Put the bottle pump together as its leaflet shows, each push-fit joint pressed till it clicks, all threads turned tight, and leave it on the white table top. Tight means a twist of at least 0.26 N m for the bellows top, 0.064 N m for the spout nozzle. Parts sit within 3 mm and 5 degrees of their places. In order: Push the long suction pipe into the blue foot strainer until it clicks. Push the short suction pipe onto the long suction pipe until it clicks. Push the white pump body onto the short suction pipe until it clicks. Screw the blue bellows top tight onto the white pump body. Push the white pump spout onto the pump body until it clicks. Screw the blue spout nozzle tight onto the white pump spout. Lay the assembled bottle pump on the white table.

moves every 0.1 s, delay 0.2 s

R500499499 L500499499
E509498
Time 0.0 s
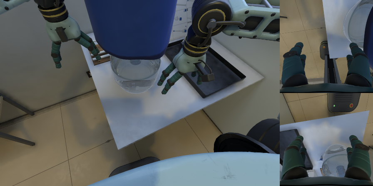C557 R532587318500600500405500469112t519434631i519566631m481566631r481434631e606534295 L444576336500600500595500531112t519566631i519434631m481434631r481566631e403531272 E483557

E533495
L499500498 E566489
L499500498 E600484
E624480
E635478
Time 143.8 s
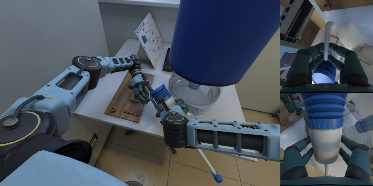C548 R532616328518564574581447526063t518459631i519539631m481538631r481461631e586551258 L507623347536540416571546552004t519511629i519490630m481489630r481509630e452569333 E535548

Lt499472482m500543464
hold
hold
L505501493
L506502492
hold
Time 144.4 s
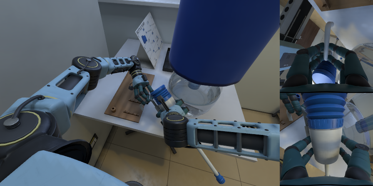C548 R532616328518565574580447527063t518460631i519539631m481539631r481461631e586551258 L507624347536540416571546552004t518510629i519490630m481488631r481509630e451569333 E535548

hold
hold
L502498496
L499495500
L496493502
L495492504
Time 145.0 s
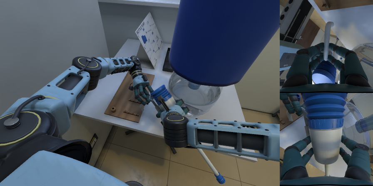C548 R532616328518565574580447527063t518460631i519539631m481539631r481461631e586551258 L507624347536540416572546552004t518510629i519490630m481488631r481509629e452570333 E535548

L495493504
L496493503
L497495502
hold
hold
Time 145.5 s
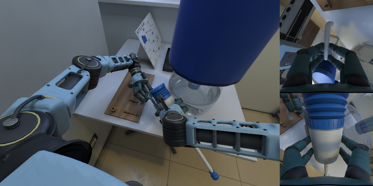C548 R531615329517564575582448525063t519460631i519539631m481538631r481461631e586551258 L506621349535540416572546552004t518511629i519490630m481489631r481509630e452569333 E535548

hold
hold
L500500498t500485493i500524486m500525486r500476486
L501501496t500501500i500499500m500500499r500500499
Lt500502500i500498500m500498500r500502500
Lt500504500i500496500m500496500r500504500
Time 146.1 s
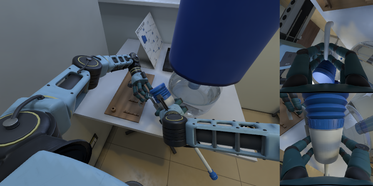C548 R531615329517564575582448525063t519460631i519539631m481538631r481461631e586552258 L506621349535540416572546552005t518511629i519490630m481488631r481510630e452569333 E535548

Lt500508500i500490500m500491500r500510500
L499498499t500511501i500489500m500491500r500511500
L497495507t500506501i500492500m500494500r500508500
L493491514501500499500t500502501
L489488517505503496500r500501501
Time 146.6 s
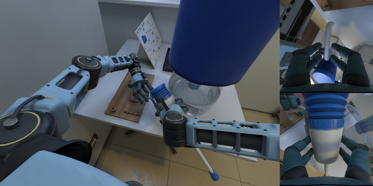C548 R531615329517564575582448525063t519460631i519539631m481538631r481461631e586551258 L506621349535540416572546552026t518522630i519479631m481479631r481520630e452569333 E535548

L485487514510506491500
L482489503520513483500e471476505
L480492493528519475500t501501500
L481495490534526470500
L484498494536531468500
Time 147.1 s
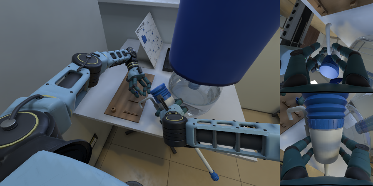C548 R531615329517564575582448525063t519460631i519539631m481538631r481461631e586551258 L500618354533548419580531551028t518522631i519477631m481478631r481523631e452567334 E535548

L488499502537535469500
L490500508537537471500
L491501513536540473500
L491501517535542475500
L492502519534545478500
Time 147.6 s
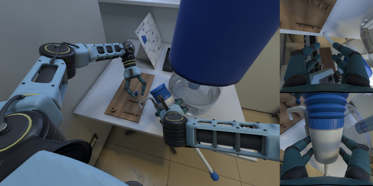C548 R531615329517564575582448525063t519460631i519539631m481538631r481461631e586551258 L495618355526572436596475511029t519523631i519477631m481478631r481523631e435557333 E535548

L493502521533547481500e494490499
L493503523532549484500e498492499
L494503525531551487500
L494504527530554491500
L495504529529555494500
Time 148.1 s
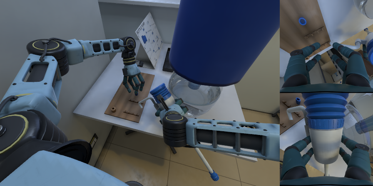C548 R531615329517564575582448525063t519460631i519539631m481538631r481461631e586551258 L491620364516591461570461439029t519523631i519477631m481478631r481523631e430554331 E535548

L495504529527556497500
L495506528525554500500
L496515523520545502500
L497524516515533503500
L499527509509520502500
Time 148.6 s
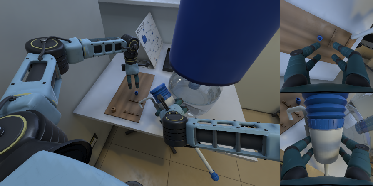C548 R531615329517564575582448525063t519460631i519539631m481538631r481461631e586551258 L488622376504599490503490401030t519523631i519477631m481478631r481523631e430553331 E535548

Ri501447478m501448478r501553478 L499523503
Ri501447478m501448478r501553478 L500516500
Ri501447478m501448478r501553478
Ri501447478m501448478r501553478
Ri501447478m501448478r501553478
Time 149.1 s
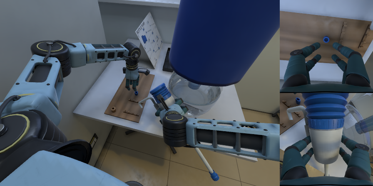C548 R531615329517564575582448525063t519460631i519539631m481538631r481461631e586551258 L488631380500600500480500402029t519523631i519477631m481478631r481523631e432555332 E535548

Ri501447478m501448478r501553478
Ri501447478m501448478r501553478
Ri501447478m501448478r501553478
Ri501447478m501448478r501553478
Ri501447478m501448478r501553478
Ri501447478m501448478r501553478
Ri502447478m502448478r502553478 L500499499
Ri502447478m502448478r502553478
Ri502447478m502448478r502553478
Ri502447478m502448478r502553478 L500499499
Ri502447478m502448478r502553478
Ri502447478m502448478r502553478
Ri502447478m502448478r502553478
Ri502447478m502448478r502553478 L500504499
Ri502447478m502448478r502553478 L501514498
Ri502447478m502448478r502553478 L502523498e509506502
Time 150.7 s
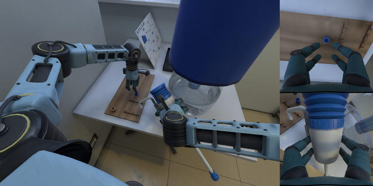C548 R531615329517564575582448525063t519460631i519539631m481538631r481461631e586551258 L488632380500600500480500402029t519523631i519477631m481478631r481523631e432556332 E535548

Ri502447478m502448478r502553478 L502527498
Ri502447478m502448478r502553478 L501526498
Ri502447478m502448478r502553478 L500523498
Ri502447478m502448478r502553478 L501516499
Ri502447478m502448478r502553478 L500510499
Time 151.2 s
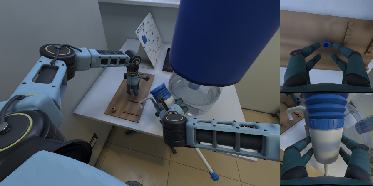C548 R531615329517564575582448525063t519460631i519539631m481538631r481461631e586551258 L488642380500600500480500402029t519523631i519477631m481478631r481523631e434558332 E535548

Ri502447478m502448478r502553478
Ri502447478m502448478r502553478
Ri502447478m502448478r502553478
Ri502447478m502448478r502553478
Ri502447478m502448478r502553478
Ri502447478m502448478r502553478
Ri502447478m502448478r502553478 Lt500496500i500504500m500505500r500494499
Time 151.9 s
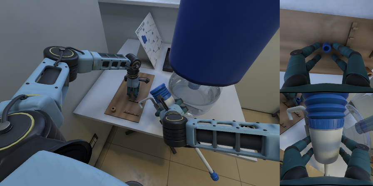C548 R531615329517564575582448525063t519460631i519539631m481538631r481461631e586551258 L488645380500600500480500402029t519523631i519477631m481478631r481523631e436560333 E535548

Ri502447478m502448478r502553478
Ri502447478m502448478r502553478 L500499498500501500500r500495500
Ri502447478m502448478r502553478 Lt500496500i500504500m500504500r500496500
Ri502447478m502448478r502553478 Li500504500m500504500r500496500
Ri502447478m502448478r502553478 L500498498t500496500m500504500r500495500
Ri502447478m502448478r502553478 Lt500496500i500504500m500504500r500495500
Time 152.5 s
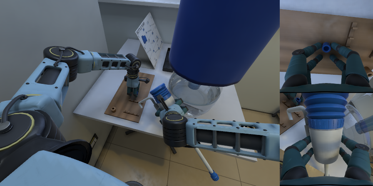C548 R531615329517564575582448525063t519460631i519539631m481538631r481461631e586551258 L488645380500600500480500402020t519518631i519482631m481483631r481516631e436560333 E535548

Ri502447478m502448478r502553478 Lt500501500i500499500m500504500r500496500
Ri502447478m502448478r502553478 Lm500504500r500495500
Ri502447478m502448478r502553478 Lm500504500r500495500
Ri502447478m502448478r502553478 Lm500504500
Ri503447478m503448478r503553478 Lm500504500r500495500
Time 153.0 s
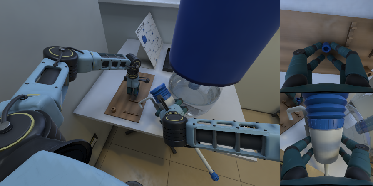C548 R531615329517564575582448525063t519460631i519539631m481538631r481461631e586551258 L488645380500600500480500402019t519517631i519482631m481489631r481510631e435560333 E535548

Ri503447478m503448478r503553478 Lm500502500
Ri503447478m503448478r503553478 Lt500493498i500511496m500510495r500490495
R500497497i503447478m503448478r503553478 L500497499t500496500i500504500m500504500r500498500
R501489489498500501500i503447478m503448478r503553478 L500491499t500501501i500499501m500503500r500499500
R502479479496500503500i503447478m503448478r503553478 L500484498t500493497i500511496m500512494r500487494
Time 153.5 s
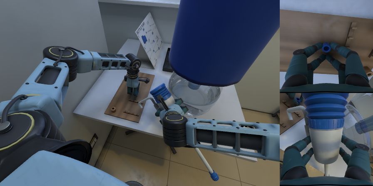C548 R531615329517564575582448525063t519460631i519539631m481538631r481461631e586551258 L488645380500600500480500402015t519516630i519484630m481493631r481505631e435560332 E535548

R503467466493500504500i503447478m503448478r503553478 L502474496499501500500t500485493i500524489m500523486r500475485
R504457456491500506500i503447477m503448478r503553477 L504466492496503499500t500481490i500530483m500529480r500470479
R506451450489500507500i503447478m503448478r503553478 L511458481489508495500i500528484
R510448448488500507500i503447478m503448478r503553478 L518452470482513491500i500529484m500529481r500470480
R515446448487500508500i503447478m503448478r503553478e530470460 L525449460476518487500
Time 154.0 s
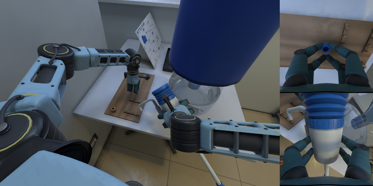C548 R532605319514570570584454529063t519460631i519539631m481538631r481461631e591546254 L489637379501600498478498403012t519514629i519485630m481494630r481504631e434558332 E535548

R520445450485500508500i503447477m503448478r503553477 L528447454473520483500t499483493
R528446454484500509500i503447477m503448478r503553477 L530449449472522480500
R534447458482501509500i503447477m503448478r503553477 L530451445471522478500
R542450465481501510500i503447478m503448478r503553478 L529455441471521475500e504502502
R549453471480501510500i503447478m503448478r503553478 L528459439471520473500
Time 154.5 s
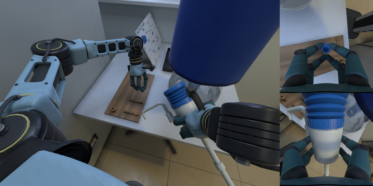C548 R540585299505583555588470536063t519460631i519539631m481538631r481461631e604535238 L499617362516592465452476415012t518514629i519486630m481494630r481504631e433555332 E535548

R555458480480501510500i503447477m503448478r503553477 L527463437472519471500
R557464487482501510500i503447477m503448478r503553477 L527466435473518470500
R549473493485501508500i503447477m503448478r503553477 L527472432473516468500e495529495
R537481496489501506500i503447477m503448477r503553477 L526476430474513467500e496549491
R522489498i503447477m503448477r503552477 L525482429476510469500e496563485
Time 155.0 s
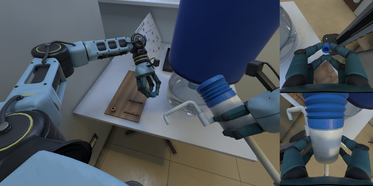C548 R559568290494594532591492540063t519460631i519539631m481538631r481461631e613534219 L511601337531564429423474442012t518514630i519486630m481494630r481504631e432557332 E535548

Ri503447478m503448478r503552478 L523487430479508472500e500566481
R504497499i503447478m503448478r503553478 L522495433485505480500e502554482
Ri503447478m503448478r503553478 L522501438490502487500
Ri503447477m503448477r503553477 L520505448
Ri503447477m503448477r503553477 L517507458
